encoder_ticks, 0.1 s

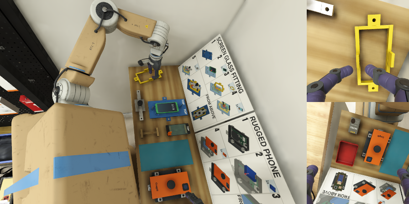R joints 168 21 -117 105 -84 67 70, 275 -210 303, 0 0 -100, 0 100 0, 126, tips 0 -74 146, 0 74 147. L joints 133 46 -138 93 -72 26 43, 410 422 61, 0 0 -100, -6 100 0, 18, tips 0 20 145, 0 -15 145. Torso joints 417. Base. Camera 139 -49 792, 26 38 -89, 93 -36 12
3960,2289,719,3242,1094,2814,2840,126,0,-74,146,0,74,147,3560,2574,483,3104,1225,2340,2535,18,0,20,145,0,-15,145,417,0,0,2048

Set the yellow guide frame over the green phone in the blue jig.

3961,2289,718,3241,1094,2814,2840,126,0,-74,146,0,74,147,3527,2583,484,3109,1250,2313,2544,21,0,21,146,0,-19,146,417,0,0,2048
